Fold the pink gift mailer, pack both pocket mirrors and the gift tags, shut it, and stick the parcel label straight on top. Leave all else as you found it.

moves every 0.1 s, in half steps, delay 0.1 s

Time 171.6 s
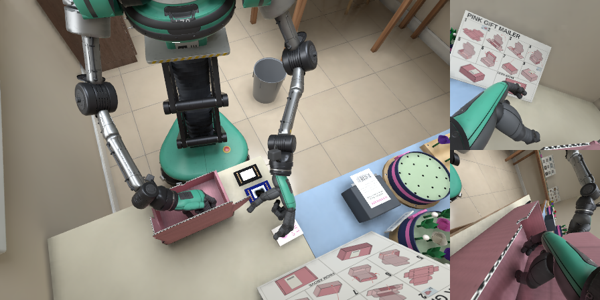C565 R482710287531586459586494551039t514519624i522572625m507574626r490540566l478539560e406652360 L529678275441554440429500570083t515502624i524404626m507404625r490460567l479461559e563654403

Ri503504501
Rt502501500
hold
Ri503505501 L501502496
L501504496
R498522500 Le507496497
Ri503505502 L501502496
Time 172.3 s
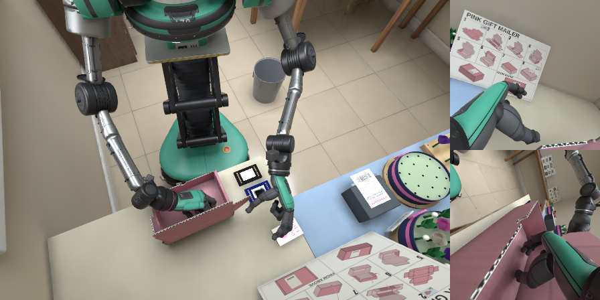C565 R482710287531586459586494551039t515520624i523573625m507574626r490540566l478539560e406652360 L529678275441554440429500570083t515502624i524404626m507404625r490460567l479461559e563654403

hold
hold
Ri503506502 L496502516500502500500
Rt501500500i504507501 L488502534500504500500
L482502543
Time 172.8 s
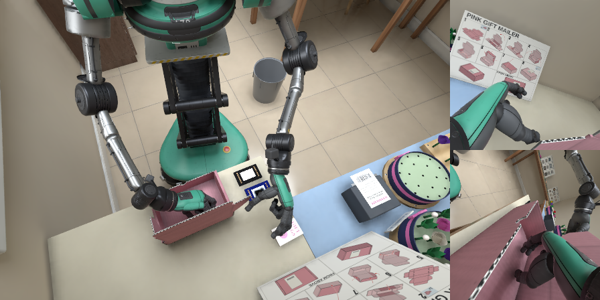C565 R482710287531586459586493551038t515520624i524572626m507574626r490540566l478539560e406652360 L527678279440554441430501571083t515502624i524404626m507404625r490460567l479461559e565654406

L479502540502504500500
Rt501499501i503507501 L472502535502506502500
Ri503508501 L465502527500508502500
L461502518500512500500t500502500
L457502511500514500500t501505499
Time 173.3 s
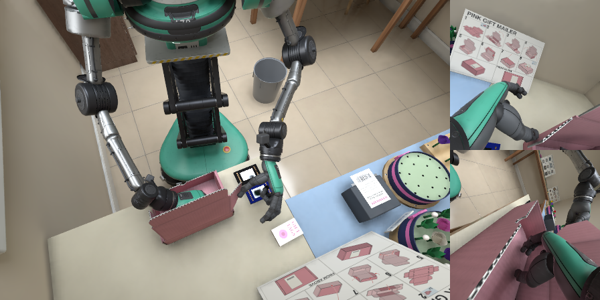C565 R482710287531586459586494551038t516521625i524573625m507574626r490540566l478539560e406652360 L519678288436554445435501576077t514496625i524404626m507404625r490460567l479461559e565656412

Rt500498500i503508501 L454502502500514500500t501508499
L454502496500514500500t502510499
Ri503509501 L456502486502514500500t502510499
L458502478502514502500t502507499e498488463
Rt500498500 L461502471500512500500t503504499e497486458
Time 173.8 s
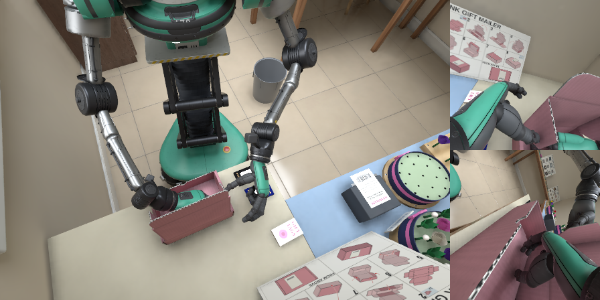C565 R482710287531586459586494551038t515520625i524573625m507574626r490540566l478539560e406652360 L508678287430554453444500583087t514506624i524404626m507404625r490460567l479461559e565654406

L469502464500512500500e494488456
L476502460500510500500t503500500e490490455
Rt500498500i503510502 L483500457500506500500t502498500
L490500455500504500500t502497500
L496502454t502496501
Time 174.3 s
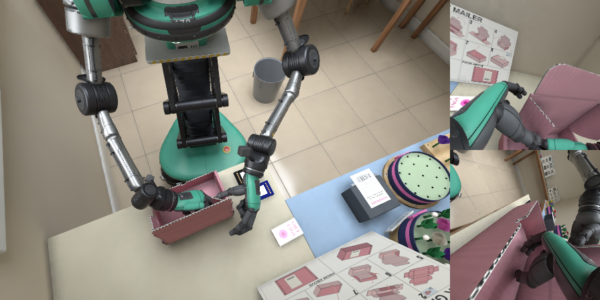C565 R482710287531586459586493551040t515519624i524573625m507574626r490540566l478539560e406652360 L502678277427554458451501587087t516507623i524404626m507404625r490460567l479461559e563651395

Rt501500500i503510501 L504502456t501496501
Rt500501500 L509502461t501495501
L512502466
L510502472t500495501
Rt500501500 L508502481t500495501
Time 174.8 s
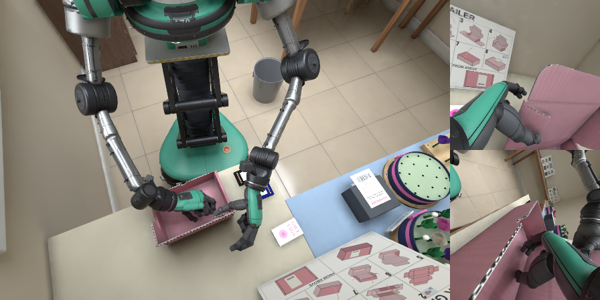C565 R482710286531586459586493551040t515519624i523574625m507574626r490540566l478539560e406652360 L504678269427554459451501587086t516505624i524404626m507404625r490460567l479461559e561648388

Lt500494501
hold
L503502495t500494501
L502502498t500493501
Rt501501500 L501502521
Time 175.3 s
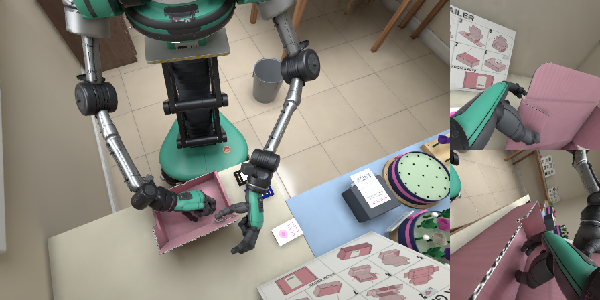C565 R482710286531586459586493551040t515519624i523574625m507574626r490540566l478539560e406652360 L504678268427554458451501587084t515503624i524404626m507404625r490460567l479461559e561648387

L502502548
L502504562
Ri504509501 L506502563e527510555
L515502563502498500500t499499500e528506558
L523504563502496500500t499500500e529506562
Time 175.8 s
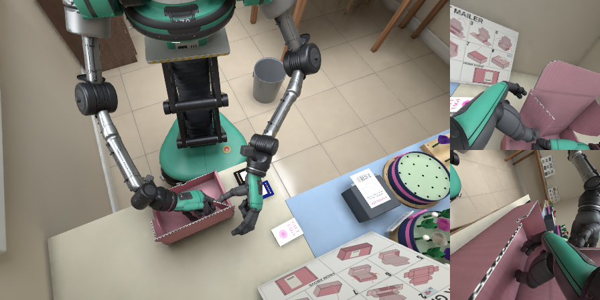C565 R482710286531586459586493551039t515520624i524574625m507574626r490540566l478539560e406652360 L506678284428554457449500586079t515498625i524404626m507404625r490460567l479461559e566651401

L536504559500494500500t500502500e531502564
L549504554500492502500t500504500
L560500550502492502500
L558498552502492500500
L531480564
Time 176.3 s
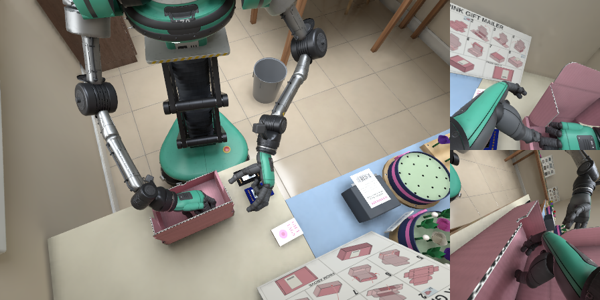C565 R482710286531586459586493551039t515520624i524574625m507574626r490540566l478539560e406652360 L518677298431554453444500583083t515502625i524404626m507404625r490460567l479461559e574650417

L495462575499500496500
L462446569493500476500e505498542
R500520502 L443440553488496454500
R500510502i503509501 L438442531485492439500
R497496503 L441448515482488432500
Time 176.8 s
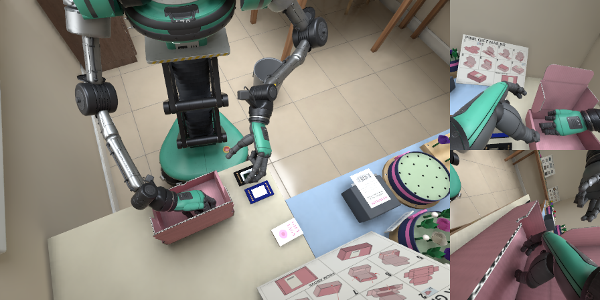C565 R482710286530586459586494551040t515520624i524576626m507574626r490540566l478539560e406652360 L509664313455570445445526579083t515502625i524404626m507404625r490460567l479461559e572652425

R488484506i503508501 L443452506481486430500
R474478504t500499500i502503500 L443452506479486430500e430538439
R456482506i498494499 L441452505479488428500
R439494509i497492499 L442456501479488430500
R432504511 L442460483480488436500
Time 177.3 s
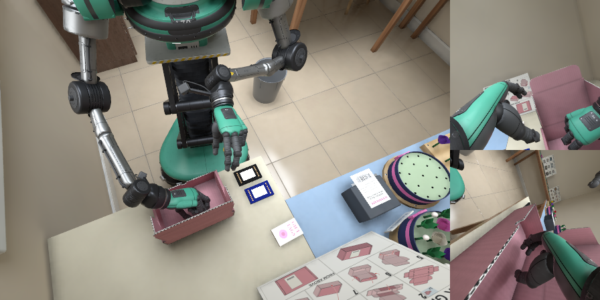C565 R474706288529586459586495551041t515519624i525577626m507574626r490540566l478539560e398652363 L498653314504573431464565567083t515502625i524404626m507404625r490460567l479461559e554662410

R434506510 L445462461480488444500
R451514507 L457468437481492465500
R470522504 L468478421485498484500e463486436
R489526502 L478484415487502493500e472480441
R498528502500502500500 L482486414488502497500e473480447
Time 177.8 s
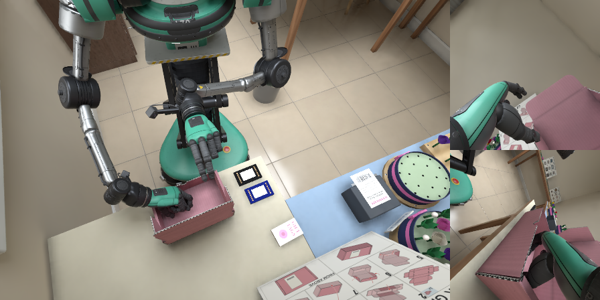C565 R463710289530586459586494551040t515519624i523574625m507574626r490540566l478539560e392653366 L488644295528556422482583553083t515502625i524404626m507404625r490460567l479461559e541660393

R498524502 L492496418488502499500e479482458
L503510423490502498500e489484467
Rt501501500 L514522427492502498500e497484475
Ri502500501 L521526435492500500500e502488480
Rt502500500 L517520461
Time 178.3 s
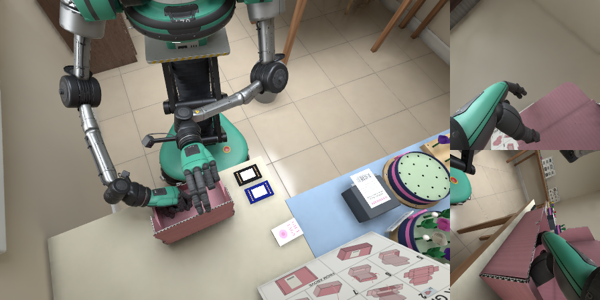C565 R463710290531586458586494550040t514520624i522574625m507574626r490540566l478539560e392653367 L489646279529549418484587546083t515502625i524404626m507404625r490460567l479461559e537656384

L510510484
Ri503500501
hold
Rt503501501 L501508496
L504522491498500500500
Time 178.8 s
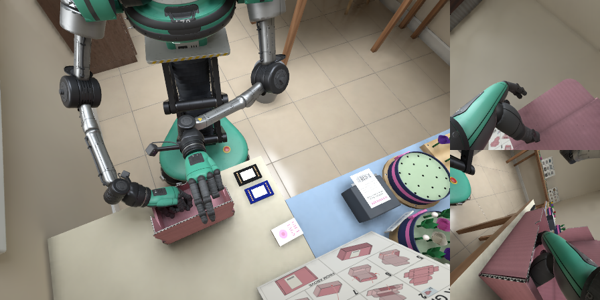C565 R463710289531586458586493550039t514519625i523574625m507574626r490540566l478539560e392653366 L491648277529548417484588545083t515502625i524404626m507404625r490460567l479461559e538656384

L507538487495500497500
L507546487491500496500
L504546491489500495500
Rt503500500 L500544498484500496500
Ri503500501 L497544505483500494500
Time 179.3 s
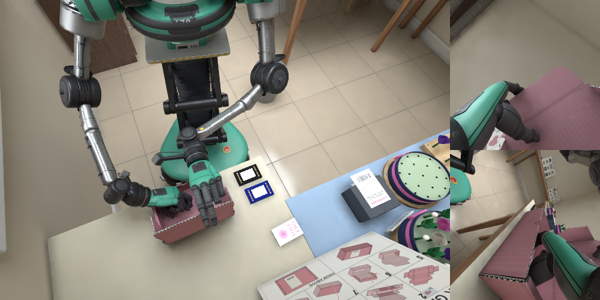C565 R463710289531585458586494550039t515520625i523574625m507574626r490540566l478539560e392653366 L492657276531537412487593535086t515502625i524399624m507404625r490460567l479461559e537656385

L492546517485500495500t500498500m500502500r500500499
L488548524487500495500t500494501i499511503m500504500r500500497l500499498
Rt502500499 L487550530493500496500t500489501i499518505m500506500l501500497
L486554534t500492501r500500497l501500497
L486552536511500498500t500495500r500500497l501500497
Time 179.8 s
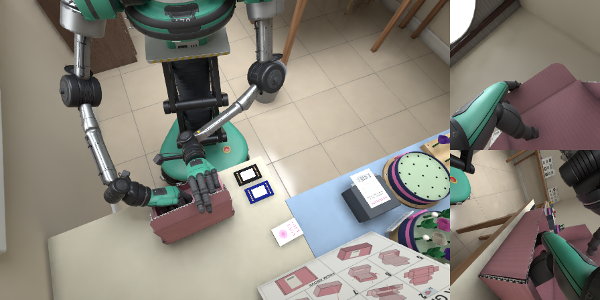C565 R463710290531585458587493550039t516519624i524573626m507574626r490540566l478539560e392653366 L488662284531527409490596525081t515493626i524390621m507405625r490460563l479461557e535659388

Ri503502500 L486538536516498502500t500509498i500516504m500499500r500500502l500500502
R498524500 L483518539518498504500i500508501m500496500r500500502e505510524
L483518541519500506500m500497500r500499503
Rt500500501 L486524536525500508500r500500502l500500502
L491534523533500509500
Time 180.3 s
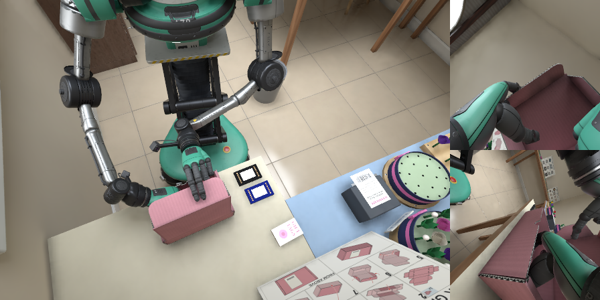C565 R463710289531585458587494550039t516520624i524574625m507574626r490540566l478539560e392653366 L483669295529544415485590541087t515502624i524400624m507399625r490460566l479461559e535662394

L501540496533500509500
Rt500499500 L513542470525500508500i499510502m499506501
L519542453518500504500i499513503m499510502
Ri502502501 L522536448i499513503m499513502
L520526449i500510502m500512501
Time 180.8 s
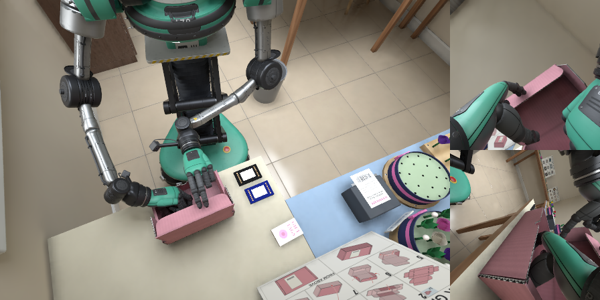C565 R463710289531585458587493550039t515520624i524574625m507574626r490540566l478539560e392653366 L486677288528556422481583552082t515502624i523409626m506402626r490460566l479461560e534662394

L518520455m500509500
L517520459i500501500m500508500
L515520462i500497499
Rt500499501 L510514476i500494499
L505508487i500494499m500504500
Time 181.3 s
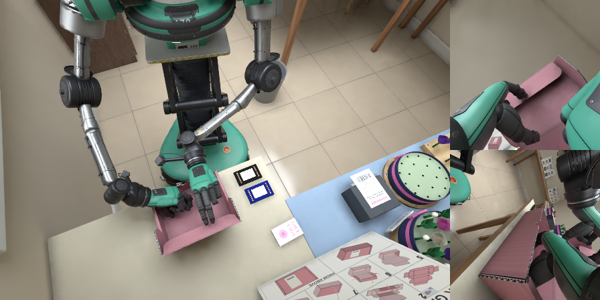C565 R463710289531585458586493550039t515520624i524574625m507574626r490540566l478539560e392653366 L489680281527556422481583553080t515502624i524407626m506407625r490460566l479461560e533660390

Rt500498501 Lm500503500
Lm500502500
Ri503503501 L500502500t500495500i500501499m500505500
Rt501498500 L491496523t500492501i500504500
L479490547i500505500
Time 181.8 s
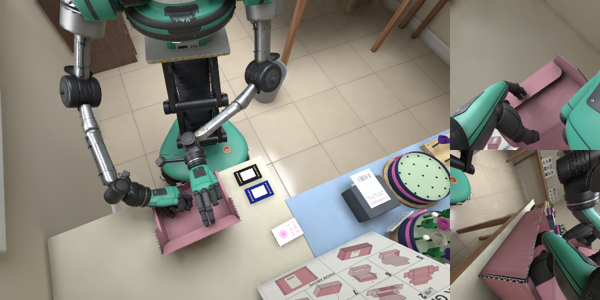C565 R463710289531585458586493550039t515520625i524574625m507574626r490540566l478539560e392653366 L489679283527556422481583553075t515498624i523407625m506410625r490460566l479461560e533661391

L474486562504500501500t500498500i500501500m500501500e508512528
L473480568506500501500t500494500i500503500m500503500r500500499l500500499e510512529
Rt501498500 L477466575512500503500t500486500i500507501m500507500r500500497l500500497
L486454579519500506500t501480499i500510500m500511499l501500497
L517454580521500507500t500505500i500501500m500498501r500500501l500500501
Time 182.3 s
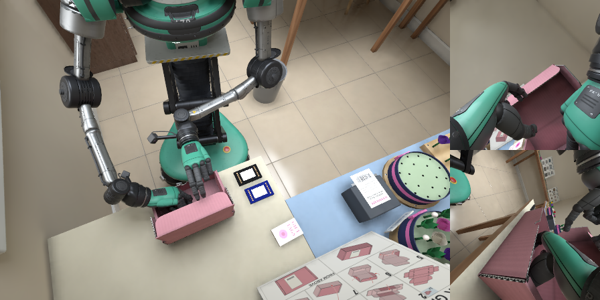C565 R463710289531585458586493550039t515520624i524574625m507574626r490540566l478539560e392653366 L482672302525563427479578559051t516482625i523416626m506418625r490460564l479461557e536664400

R498520500 L551464575521498507500m500494501l500500502
R500504500 L579480561530498511500e565496547
R500484500 L592492545544496516500e565490539
R500460502 L601506527555496519500e555486527
R496440507t500501500i499499500 L601518515563496520500e544484514
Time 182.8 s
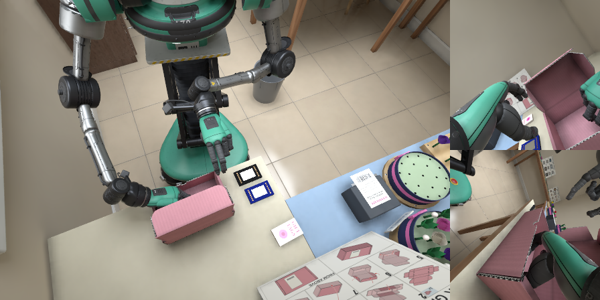C565 R463706289529586459586494550042t515518625i526576626m507574626r490540566l478539560e390652366 L501669317517586451469552580067t515494625i523413626m506412626r490460566l479461559e551663412

R490430518i498498500 L601530508565496523500e536484502
R480426526i498498499 L595540505563496522500
R463424535504504501500 L575562505551496518500
R447424537508514500500 L551580501534498512500
R430440519516536500500 L526598502517498506500
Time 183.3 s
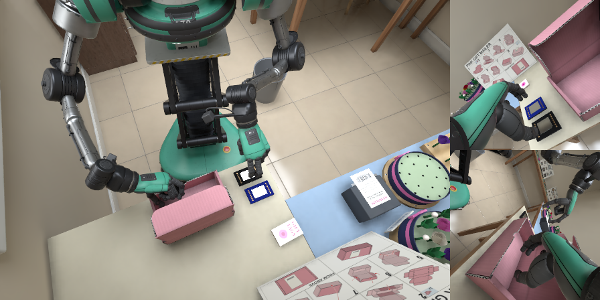C565 R455687296527587459589494546040t516519625i524574625m507574626r490540566l478539560e377648371 L522683320501600497462503592067t515494625i523413626m506412626r490460566l479461559e557661413

R423460497525556497500 L510598502
R423478477531566497500 L500566502502500500500
R427486467531568497500
R430488466531568499500
R430488466531568499500
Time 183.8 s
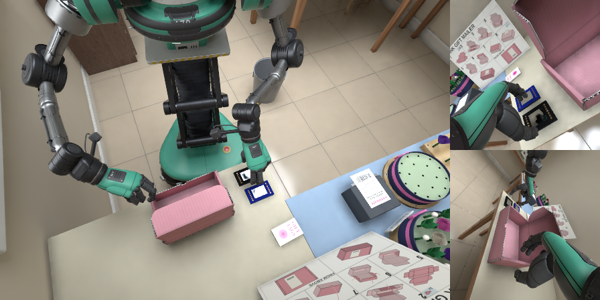C565 R435680291509596472599488489040t516519625i524574625m507574626r490540566l478539560e367643377 L523697320500600500462500592067t515494625i523413626m506412626r490460566l479461559e557661417

R428490465531570499500
R428490465531570499500
R426490465531570501500
R432490466529564500500
R458494478518542500500
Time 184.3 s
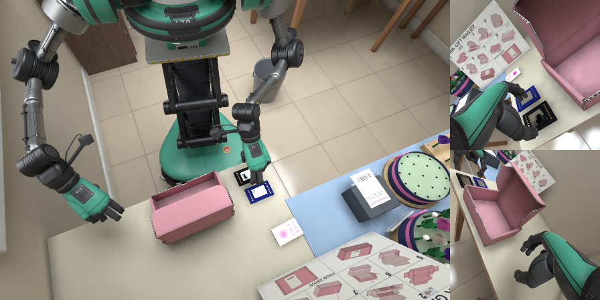C565 R416678283500600497574498432040t516519625i524574625m507574626r490540566l478539560e364639375 L523697321500600500462500592067t515494625i523413626m506412626r490460566l479461559e557661417

R483496492
hold
hold
R502500500
hold
R502498500
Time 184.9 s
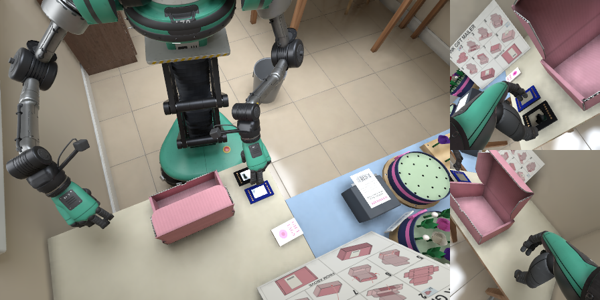C565 R414677282500600500569500427040t516519625i524574625m507574626r490540566l478539560e364638375 L523697321500600500462500592067t515494625i523413626m506412626r490460566l479461559e557661417

R503498503 L500498502
hold
hold
hold
L496520507
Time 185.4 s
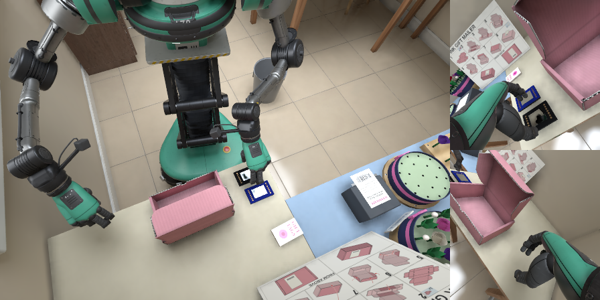C565 R415677283500600500569500427040t516519625i524574625m507574626r490540566l478539560e364638375 L523697321500600500462500592067t515494625i523413626m506412626r490460566l479461559e557661417

L491540514
L491548514
L494540509e502500511
L499532506
L500526502
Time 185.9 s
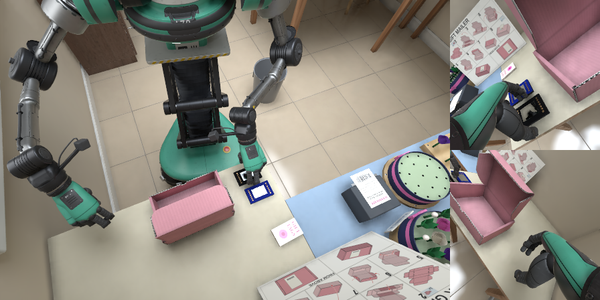C565 R415677283500600500569500427040t516519625i524574625m507574626r490540566l478539560e364638375 L522707323500600500462500592067t515494625i523413626m506412626r490460566l479461559e556662420

L500522500
L500516500
L500508500
hold
hold
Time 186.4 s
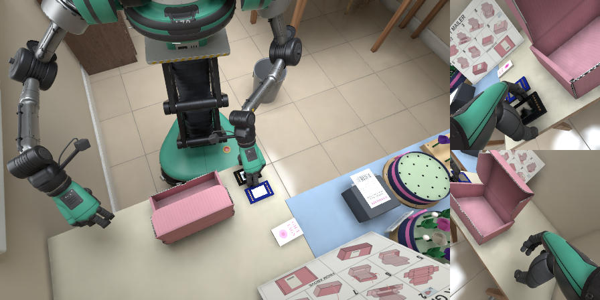C565 R415677283500600500569500427040t516519625i524574625m507574626r490540566l478539560e364638375 L521710323500600500462500592067t515494625i523413626m506412625r490460566l479461559e556662420

Lt500495500i500505500m500506500
Lt500490500i500510500m500511500
Lt500489500i500511500m500512500
Lt500500499i500500499m500501500
Lt500495499i500500499m500501499r500500499
Lt501486498i500504499m500505498r500500497l501500498
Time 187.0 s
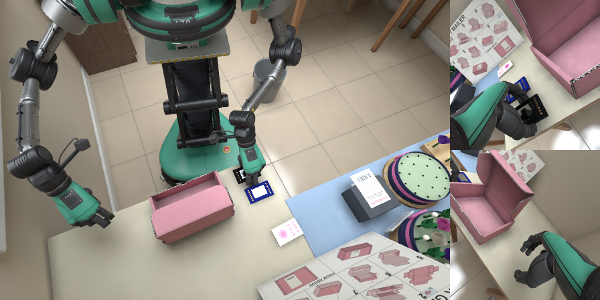C565 R415677283500600500569500427040t516519625i524574625m507574626r490540566l478539560e364638375 L521710323500600500462500592053t515487624i524420625m506420625r490460565l479461559e556662420

Lt501480498i499509500m500509498
L500500500r500500497l501499497
L500494500t501480497i499512499m500512498r500500497
L500486500r500500497l500500498
L500476500r500500497l500500498
